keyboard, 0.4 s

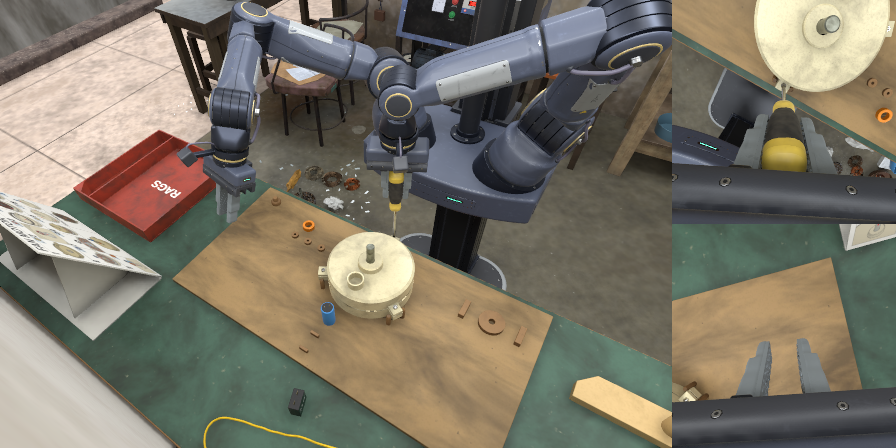R -268 627 601, -24 94 -25, -72 0 69, 24. L 81 604 617, 1 100 0, -99 1 15, 29. Base. Camera 1673, -5 75 66, 100 7 0

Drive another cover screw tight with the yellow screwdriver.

L> d2 e51 x29
